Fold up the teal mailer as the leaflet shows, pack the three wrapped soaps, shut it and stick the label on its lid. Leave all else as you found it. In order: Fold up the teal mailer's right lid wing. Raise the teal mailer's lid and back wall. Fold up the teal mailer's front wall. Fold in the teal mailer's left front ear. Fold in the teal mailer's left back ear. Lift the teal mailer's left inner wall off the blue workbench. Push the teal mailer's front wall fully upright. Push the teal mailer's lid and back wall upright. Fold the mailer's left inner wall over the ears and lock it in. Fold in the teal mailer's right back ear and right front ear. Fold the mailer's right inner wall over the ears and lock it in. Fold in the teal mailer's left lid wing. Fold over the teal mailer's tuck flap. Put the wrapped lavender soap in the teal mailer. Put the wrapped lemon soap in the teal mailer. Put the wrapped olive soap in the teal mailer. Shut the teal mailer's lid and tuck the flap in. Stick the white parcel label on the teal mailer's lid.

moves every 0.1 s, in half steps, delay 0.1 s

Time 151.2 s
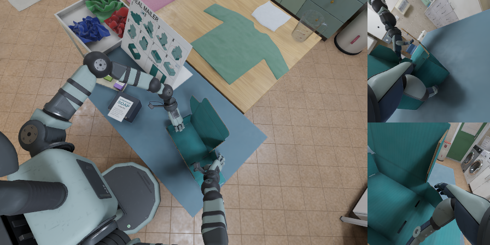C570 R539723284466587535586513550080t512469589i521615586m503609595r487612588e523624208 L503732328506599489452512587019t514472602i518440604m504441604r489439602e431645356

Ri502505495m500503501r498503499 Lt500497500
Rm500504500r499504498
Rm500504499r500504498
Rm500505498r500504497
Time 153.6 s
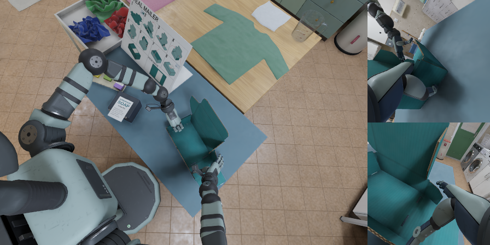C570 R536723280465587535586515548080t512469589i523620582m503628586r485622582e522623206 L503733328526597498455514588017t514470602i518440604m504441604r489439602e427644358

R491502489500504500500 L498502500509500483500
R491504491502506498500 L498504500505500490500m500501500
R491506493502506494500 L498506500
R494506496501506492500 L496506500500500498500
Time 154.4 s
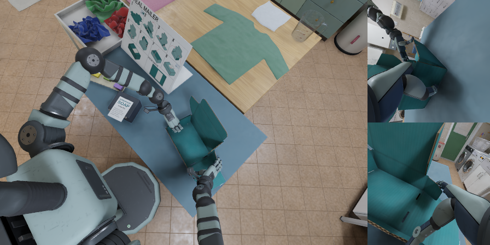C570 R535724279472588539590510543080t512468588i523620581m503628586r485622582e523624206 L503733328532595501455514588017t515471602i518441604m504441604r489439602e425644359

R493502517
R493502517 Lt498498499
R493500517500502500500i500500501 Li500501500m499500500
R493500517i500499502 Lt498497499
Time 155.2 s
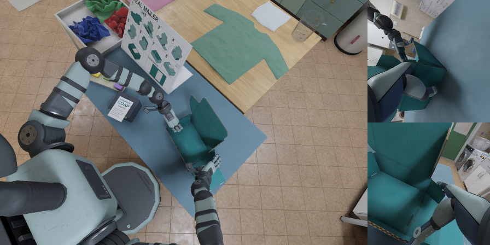C570 R533724283471587539590511543080t511469588i521620582m503628586r485622582e522624210 L503733328532595501455514588018t514472602i518440604m503441604r489439602e425644359

hold
R498502504i500499501
R498502506t499500500i498498503 Lt499496499
R499502508t499500500r500501499
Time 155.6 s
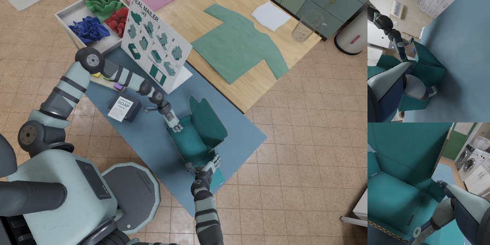C570 R533724283471587539590511543080t511469588i523622580m503629586r485622582e522624210 L503733328532595501455514588018t514471603i518440604m504441604r489439602e425644359

R497502510t501500500m500501499 Lt499495499
R497502510t501500500m500501498r500501498 Lt500495498m499500499
R499504510i500498502m500500499r500501498
R499504510t503500500i498493506m500493504r502496502 Li500501500
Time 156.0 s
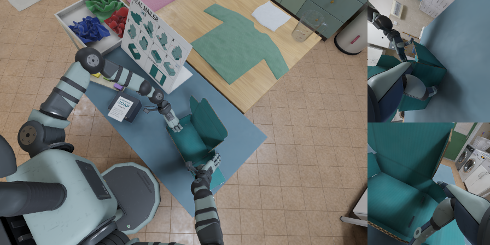C570 R533724284471587539590511543080t509469588i521621581m503629585r485623580e522624211 L503733328532595501455514588018t514471602i518440604m503441604r489439602e425644359

R497504510i498492507m500489507r503497502
R495504510t504500501i498491507r503496503
Rt504500500i499493505m500495503r501498502 Lm501500501
R494504506t505500501i500493505m500498501 Lt499494499
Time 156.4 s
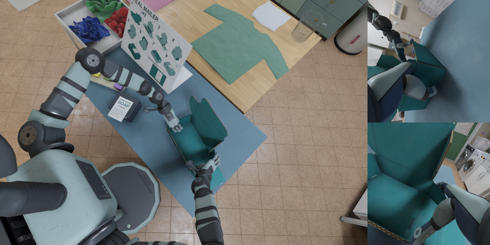C570 R534723285471587539590511543080t510469588i518614586m503618591r488618583e522623212 L503733328532595501455514588018t514471602i518440604m504441604r489439602e425644359

Ri500495504 Lt499494498
Rt505500500
hold
Ri501497503
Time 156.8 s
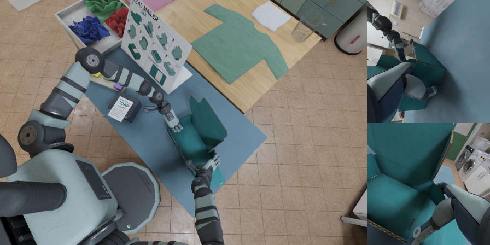C570 R534723285471588539590510543080t512468588i518613587m503617592r487618584e522624212 L503733328532595501455514588018t514471602i518440604m504441604r489439602e425644359

Rt503500501
Lt500494498
R492504507500496500500i501497504 L498502500
R493504509500494500500i502497504 L498500500
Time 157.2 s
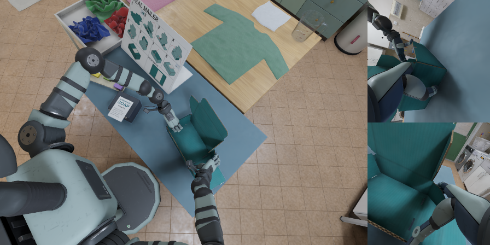C570 R533723286471587539589510544080t514468589i518615586m503617592r487618584e522624212 L503733329532595501455514588018t514471602i518440604m504441604r489439602e425644359

R493504509500494500500t501501501 L498498500i500502499
R492504507500494500500 L498498498t499493498
R490504507500494500500t500501500 L498496498
R490504505498494502500i503496504
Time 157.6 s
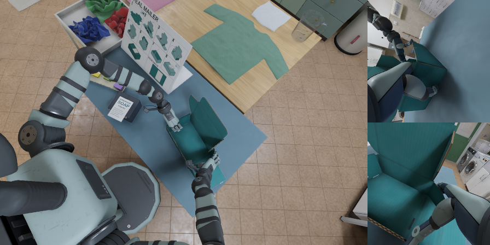C570 R533723286471588538588509546080t514468589i518615587m503617592r487618584e523624212 L502733329532595501455514588018t514472602i518441603m504441604r489439602e425643359

R492504505t499501501 Li500501500
Lt499492498
Rt498501501i503495504
Ri503497504
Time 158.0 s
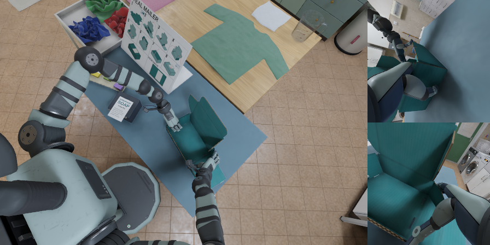C570 R533723286470588538588510547080t514468589i518615586m503617592r487618584e522624212 L502733329532595501455514588019t514472603i518441604m504441604r489439602e425643359

Ri502495505 Lt499491497
Li500501500
hold
hold
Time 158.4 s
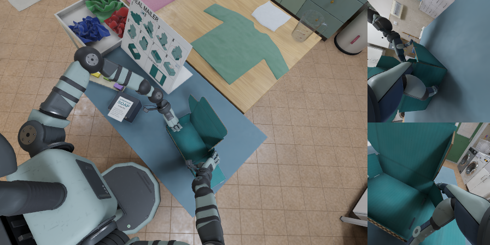C570 R533723286470588538588510547080t513468588i519615587m503617592r487618584e522624212 L502733329532595501455514588019t514472603i518440604m504441604r489439602e425643359

Rt500502501
Ri501496504
hold
hold
Lt499491497
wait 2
Rt500500501i501506493m500501501r498500501
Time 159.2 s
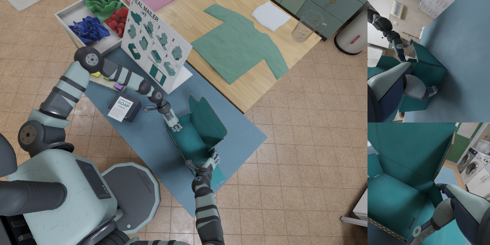C570 R533723287470588538588509547080t513469588i518616587m503617592r487618584e522624212 L502733329532595501455514588019t514471603i518440604m504441604r489439602e425643359

Rt500500501
Rt500501500i502505494m500501501r498501501 Lt498490496
R496502502500498500500t499500500i503504495m500503500r499502499
Ri504502498m501502500r500503498 Li500502500
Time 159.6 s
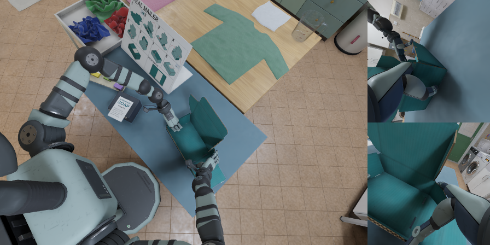C570 R533724287469588537587511548080t514468588i520623579m503620592r485619584e523624212 L502733329532595501455514588018t513471603i518440604m504441605r489439602e425643359

Ri501499501m501502500r500502498 Lt499491497
Ri499497504m502503498
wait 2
R496502502500498500500i498497503m500505496 Lt500491497
R496502502500496500500i497495505m499505495
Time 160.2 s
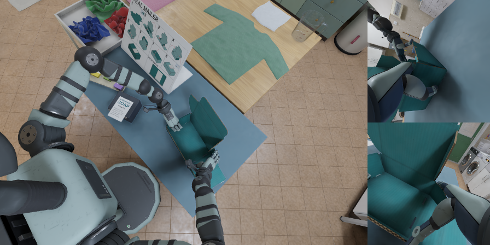C570 R533724287469588537587511548080t513468588i520622580m504625589r485621582e522624212 L502733329532595501455514588018t513471603i518441604m504441605r489439602e425643359

R494502502500494500500i497494506m498505494
R494504502500492500500i498494507m498504495 Li500501500
R494504504i500494507m499504494
R494504504500494502500i504494507m500504494
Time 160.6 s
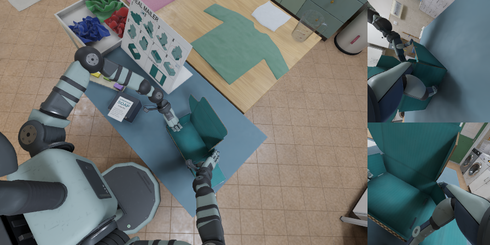C570 R533723287468588536585510551080t513468589i516621581m502631584r485621582e523624212 L502733329532595501455514588018t514471603i518441604m504441605r489439602e425643359

hold
R492506503
hold
hold
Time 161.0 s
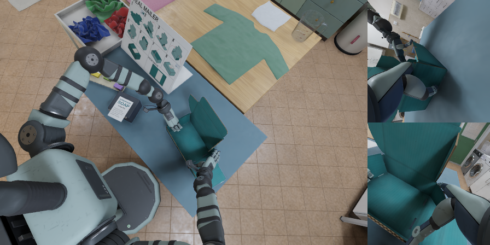C570 R533723287468587536585510552080t514468589i517620582m502632583r485621582e523624212 L502733329532595502455514588018t514471603i518441604m504441605r489439602e425643359

hold
hold
Lt500491496
Li500500499
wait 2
R490506503
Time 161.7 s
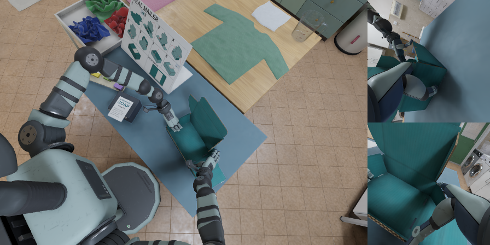C570 R533723287468587536585510552080t514468589i517620582m502632583r485621582e523624212 L502733329532595502455514588018t514471602i518440603m504441605r489439602e425643359

R488506501500496500500
R486506499
R486506499 Lt499490497i500501500
R486506501498496500500
